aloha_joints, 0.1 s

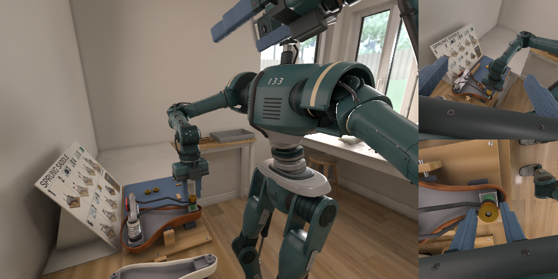R joints 73 19 -91 104 73 -87 -9, 377 -14 117, 0 1 -100, -100 -8 0, 34. L joints 47 59 14 118 -58 87 -10, 348 245 549, 37 -87 -32, -93 -38 -3, 110. Torso joints 483. Base. Camera 538 553 480, -36 -89 -28, -92 38 -2
[0.820, 1.024, 0.245, 2.056, -1.015, 1.518, -0.169, 1.00, 1.276, 0.337, -1.596, 1.824, 1.273, -1.516, -0.154, 0.31, 0.483, 0.000, 0.000, 0.000]

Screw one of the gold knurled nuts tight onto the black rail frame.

[0.821, 1.025, 0.245, 2.055, -1.014, 1.518, -0.169, 1.00, 1.313, 0.332, -1.637, 1.822, 1.299, -1.485, -0.675, 0.31, 0.483, 0.000, 0.000, 0.000]
